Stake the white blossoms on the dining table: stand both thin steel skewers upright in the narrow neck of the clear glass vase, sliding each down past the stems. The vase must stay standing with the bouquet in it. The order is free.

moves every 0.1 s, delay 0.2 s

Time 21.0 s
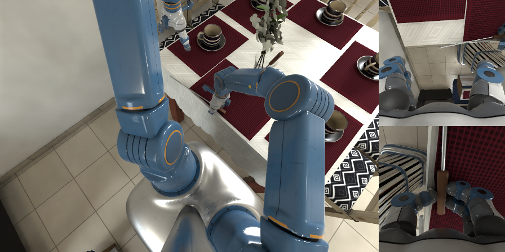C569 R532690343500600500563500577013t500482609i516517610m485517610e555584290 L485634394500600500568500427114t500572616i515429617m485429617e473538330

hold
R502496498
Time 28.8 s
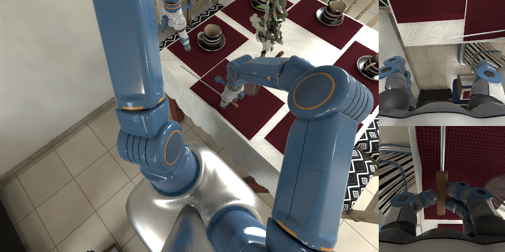C569 R545674343506600503568494573011t500482607i515515610m485516609e560573285 L485633394500600500568500427114t500572616i515429617m485429617e473538330

R532465485505492485500
R533466484505493484500
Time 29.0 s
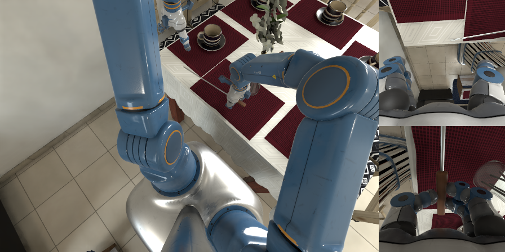C569 R551666340516598508564484575011t500482607i515515610m485516609e559563282 L485633394500600500568500427114t500572616i515429617m485429617e473538330

R532468485505493484500
R531469486505492484500
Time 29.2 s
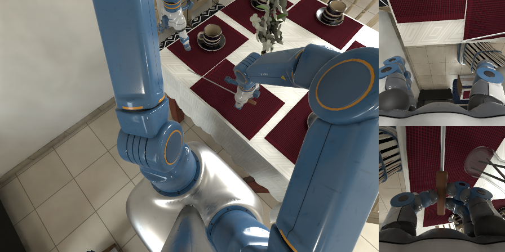C569 R558659337527595513556473578011t500482607i515515610m485516609e557555277 L485633394500600500568500427114t500572616i515429617m485429617e473538330

R531470487505492485500e484475481
R529472489505492485500e483478483
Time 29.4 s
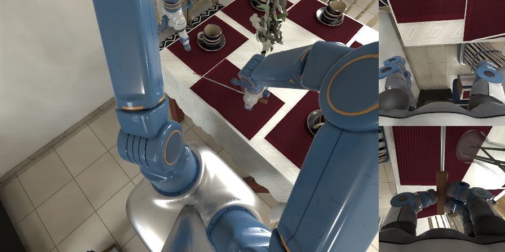C569 R566652334537591519548464580011t500482607i515515610m485516609e555547272 L485633394500600500568500427114t500572616i515429617m485429617e473538330

R527472490505492485500
R525472491505492485500
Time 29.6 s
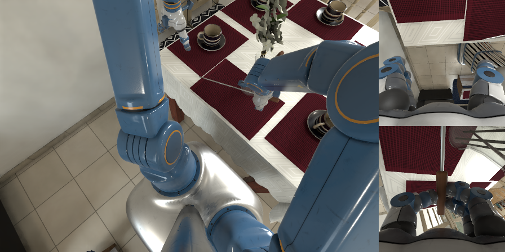C569 R573645331546585525538455581011t500482607i515515610m485516609e552541268 L485633394500600500568500427114t500572616i515429617m485429617e473538330

R524473492505492484500
R523474493505492484500
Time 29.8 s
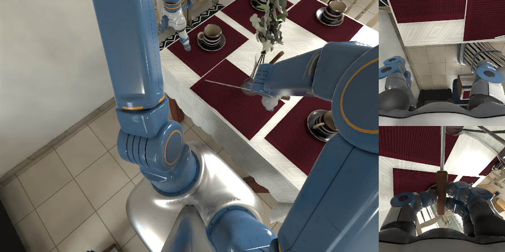C569 R579639329554578532527448581011t500482607i515515610m485516609e549537264 L485634394500600500568500427114t500572616i515429617m485429617e473538330

R521474495505491485500
R520473496505490485500
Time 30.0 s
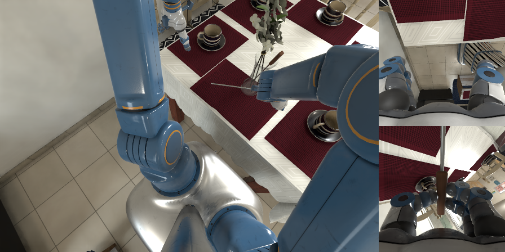C569 R584633327561570538515443581011t500482607i515515610m485516609e546534261 L485634394500600500568500427114t500572616i515429617m485429617e473538330

R519473497505490485500
R516473498504490486500
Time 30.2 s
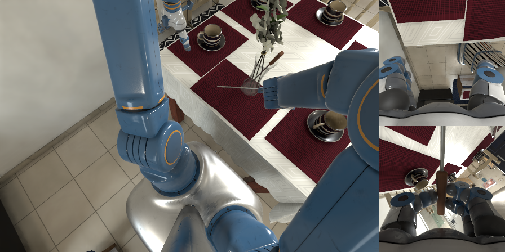C569 R589627326565561545503439579011t500482607i515515610m485516609e546531258 L485634394500600500568500427114t500572616i515429617m485429617e473538330

R515473499504490486500
R515473500505489486500
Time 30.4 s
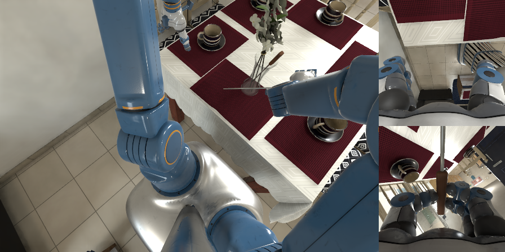C569 R593621325567552553490436576011t500482607i515515610m485516609e547529255 L485634394500600500568500427114t500572616i515429617m485429617e473538330

R514473501505489487500
R512473502504489487500
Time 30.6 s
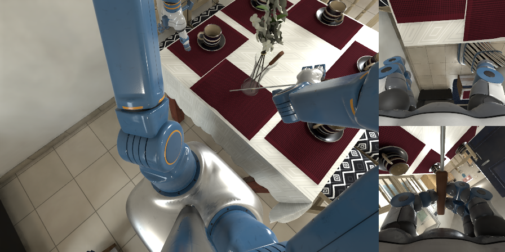C569 R596615325568543560476436573011t500482607i515515610m485516609e549528251 L485634394500600500568500427114t500572616i515429617m485429617e473538330

R511473503504488487500
R509473504504487488500
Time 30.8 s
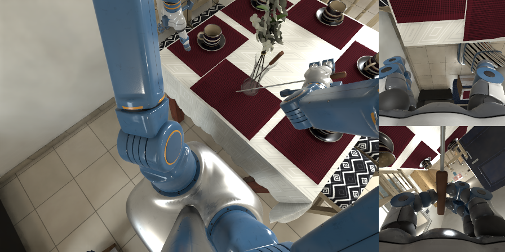C569 R599609326566534567464436568011t500482607i515515610m485516609e552526248 L485634394500600500568500427114t500572616i515429617m485429617e473538330

R509472505504487488500
R509472506505487488500
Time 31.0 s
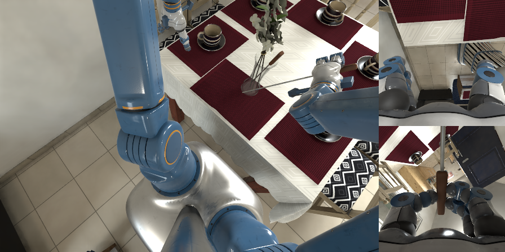C569 R601603326562526574451439562011t500482607i515515610m485516609e555525245 L485634394500600500568500427114t500572616i515429617m485429617e473538330

R507473506505486489500
R506473507504485490500
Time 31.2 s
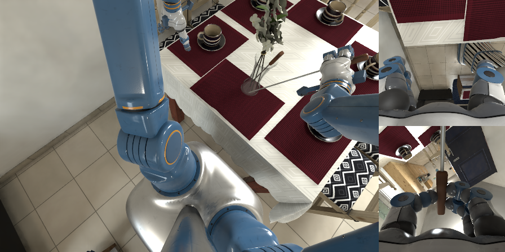C569 R603597328557518581440442555011t500482607i515515610m485516609e558525242 L485634394500600500568500427114t500572616i515429617m485429617e473538330

R505473508504485491500
R504475509504485491500
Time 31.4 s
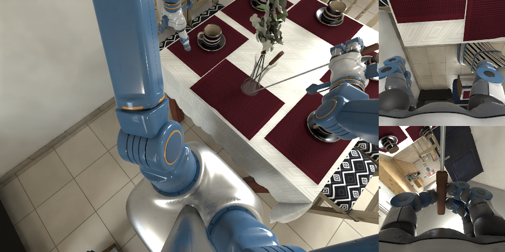C569 R605591329549510587430445546011t500482607i515515609m485516609e561524239 L485634394500600500568500427114t500572616i515429617m485429617e473538330

R503476510504484492500
R503476511505484493500
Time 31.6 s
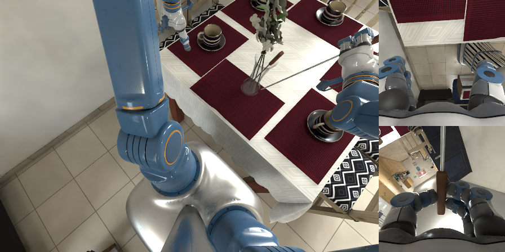C569 R606585331539505592422449536011t500482607i515515609m485516609e564524235 L485634394500600500568500427114t500572616i515429617m485429617e473538330

R503477510505484493500
R501479510505483494500
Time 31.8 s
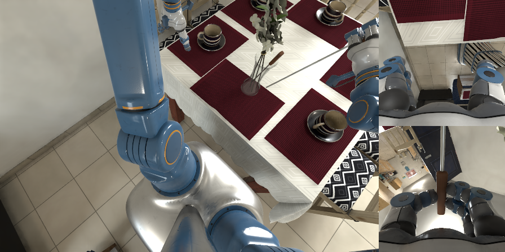C569 R607580333527500596415453524011t500482607i515515609m485516609e567524233 L485634394500600500568500427114t500572616i515429617m485429617e473538330

R501481511505483495500
R501482512505483495500
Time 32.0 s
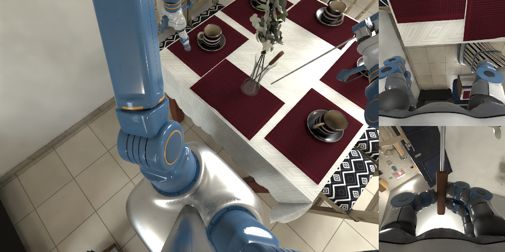C569 R608575336515495599410457511011t500482607i515515609m485516609e570525233 L485634394500600500568500427114t500572616i515429617m485429617e473538330

R501484512505483496500
R501486511506483497500
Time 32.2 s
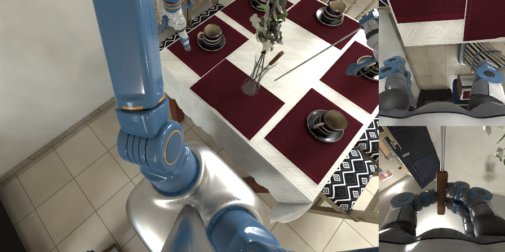C569 R608571339502491600408460498011t500482607i515515609m485516609e573527233 L485634394500600500568500427114t500572616i515429617m485429617e473538330

R500487511506483497500
R501489511506484497500
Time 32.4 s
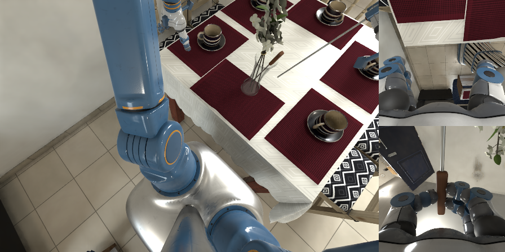C569 R608568341488487598408463484011t500482607i515515609m485516609e576530236 L485634394500600500568500427114t500572616i515429617m485429617e473538330

R501491511507484498500
R500493512508483499500
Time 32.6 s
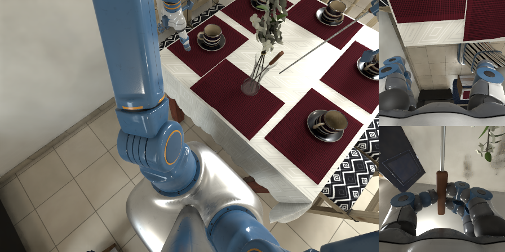C569 R608565344475483595410467471011t500482607i515515609m485516609e579533240 L485634394500600500568500427114t500572616i515429617m485429617e473538330

R501495512508484499500
R501497511507486500500
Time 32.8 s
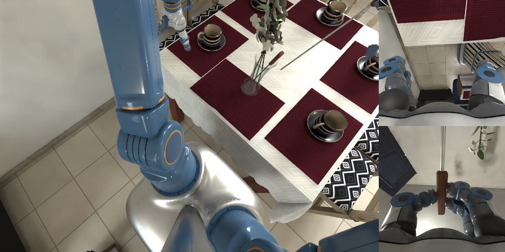C569 R609563347463478590415470458011t500482607i515515609m485516609e583538244 L485634394500600500568500427114t500572616i515429617m485429617e473538330

R501498510506488500500
R501501510505491500500
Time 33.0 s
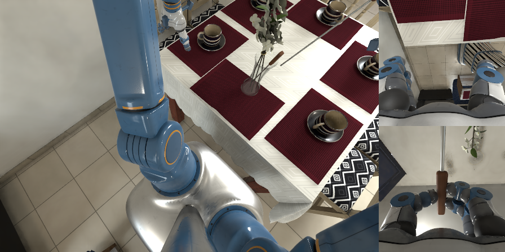C569 R609562349452474584420473446011t500482607i515515609m485516609e586544249 L485634394500600500568500427114t500572616i515429617m485429617e473538330

R500503510504493500500
R500502506
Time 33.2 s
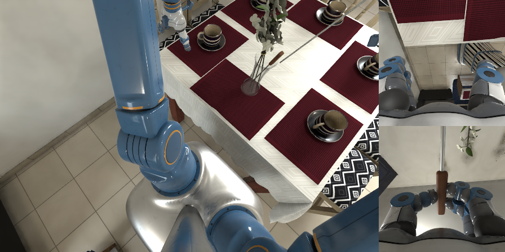C569 R609562352445470578425475438011t500482607i515515609m485516609e589551254 L485634394500600500568500427114t500572616i515429617m485429617e473538330

hold
hold
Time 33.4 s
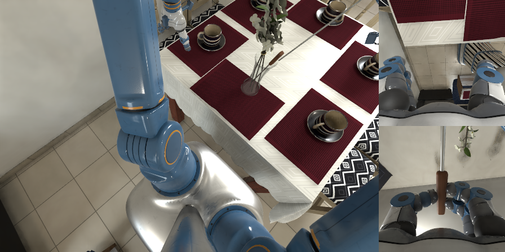C569 R609563354441469575428477434011t500482607i515515609m485516609e591557257 L485634394500600500568500427114t500572616i515429617m485429617e473538330

hold
hold
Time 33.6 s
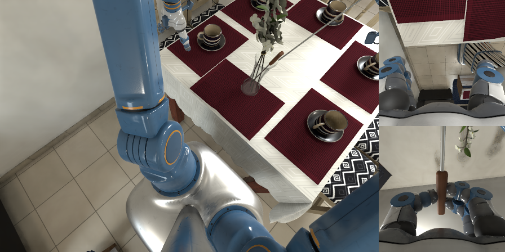C569 R609563354441468575428477434011t500482607i515515609m485516609e592558258 L485634394500600500568500427114t500572616i515429617m485429617e473538330

R496504502501500501500
R491509504503500501500
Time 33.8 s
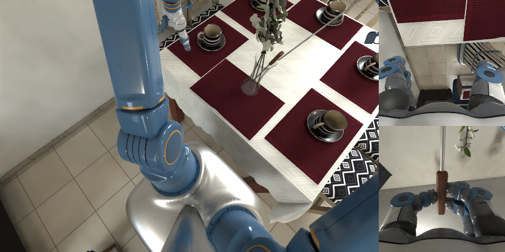C569 R609563354442468575428477434011t500482607i515515609m485516609e592558258 L485634394500600500568500427114t500572616i515429617m485429617e473538330

R491514504502500500500
R492519502500500499500
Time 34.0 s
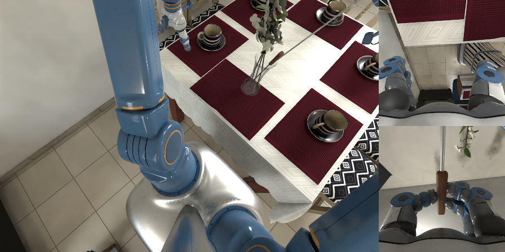C569 R608565354442467574428477434011t500482607i515515609m485516609e591558258 L485634394500600500568500427114t500572616i515429617m485429617e473538330

R492525501500500498500
R491529502500500498500
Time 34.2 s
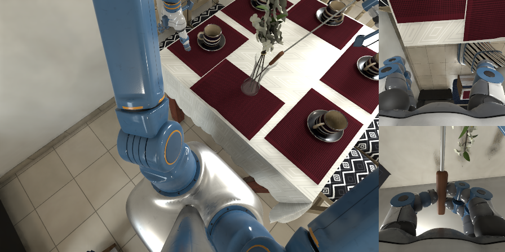C569 R607568355442466574428478434011t500482607i515515609m485516609e591559259 L485634394500600500568500427114t500572616i515429617m485429617e473538330

R491531503
R490530503499500499500
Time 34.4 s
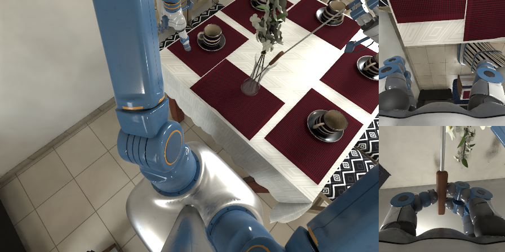C569 R605574356441467574428479434011t500482607i515515609m485516609e591560260 L485634394500600500568500427114t500572616i515429617m485429617e473538330

R489530503499500498500
R489529503500499498500
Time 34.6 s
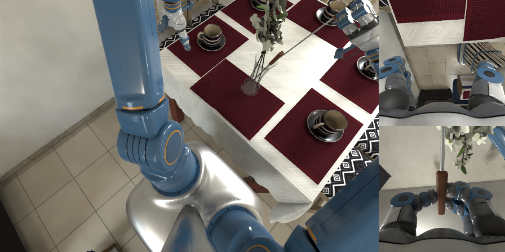C569 R603581357441468574428479434011t500482607i515515609m485516609e591563262 L485634394500600500568500427114t500572616i515429617m485429617e473538330

R489529503500499498500
R489529503e495512510
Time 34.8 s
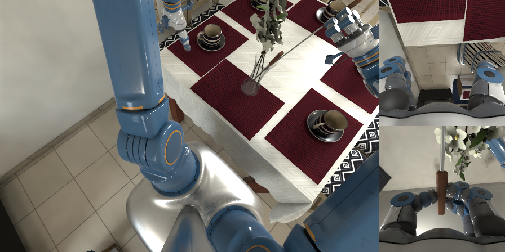C569 R600588357441469574428480434011t500482607i515515609m485516609e591565263 L485634394500600500568500427114t500572616i515429617m485429617e473538330

R489530503499500499500e496513510
R489530503
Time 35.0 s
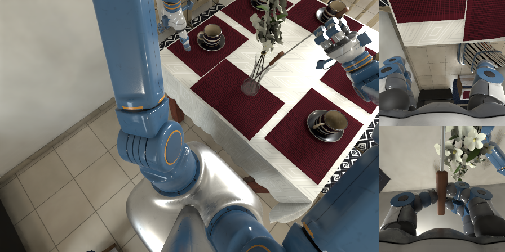C569 R598595358440470574428481433011t500482607i515515609m485516609e591568265 L485634394500600500568500427114t500572616i515429617m485429617e473538330

R491530502
R491530502
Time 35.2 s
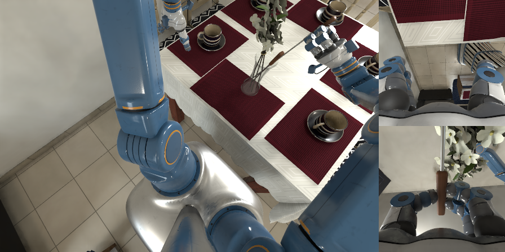C569 R595602359440471574428481434011t500482607i515515609m485516609e590571268 L485634394500600500568500427114t500572616i515429617m485429617e473538330

R492526502
R492522502
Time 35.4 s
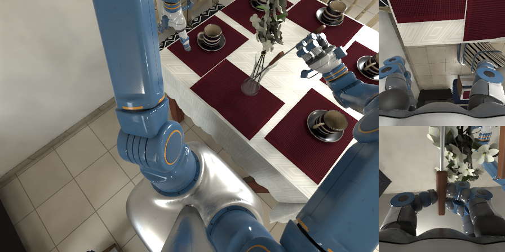C569 R593609359440471574428481434011t500482607i515515609m485516609e590575269 L485634394500600500568500427114t500572616i515429617m485429617e473538330

R493517501
R495512500
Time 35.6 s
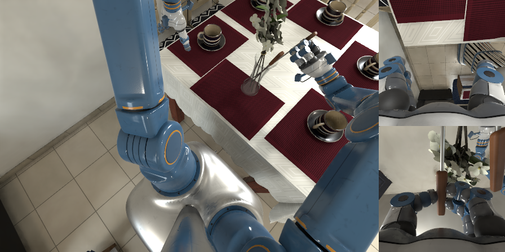C569 R592614360440471574428481434011t500482607i515515609m485516609e590579271 L485634394500600500568500427114t500572616i515429617m485429617e473538330

R497508500
R498505500
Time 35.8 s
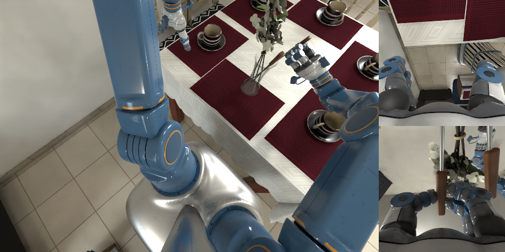C569 R590618360440471574428481434011t500482607i515515609m485516609e590582272 L485634394500600500568500427114t500572616i515429617m485429617e473538330

R499502500
hold
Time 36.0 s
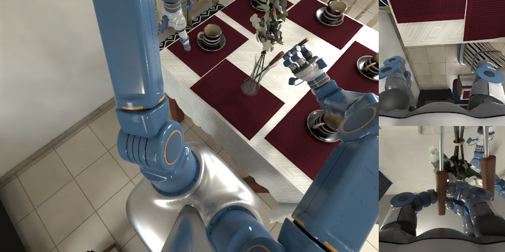C569 R590619360440471574428481434011t500482607i515515609m485516609e590583272 L485634394500600500568500427114t500572616i515429617m485429617e473538330

hold
R500500499t500505498i500496498m500495498
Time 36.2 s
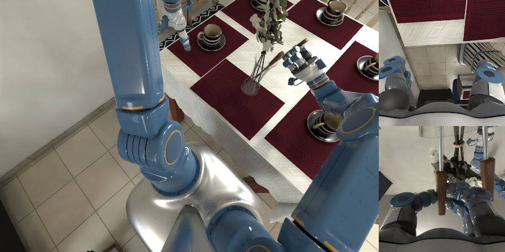C569 R590620360440471574428481434011t500482607i515515609m485516609e590584272 L485634394500600500568500427114t500572616i515429617m485429617e473538330

Rt500502499i500499499m500498499
R501500498t500499500i500501500m500501500
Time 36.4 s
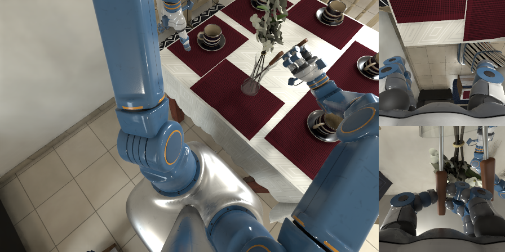C569 R590620361440471574428481434011t500482607i515515609m485516609e590584272 L485634394500600500568500427114t500572616i515429617m485429617e473538330

Ri500501500
Rt500498499i500502499m500502499
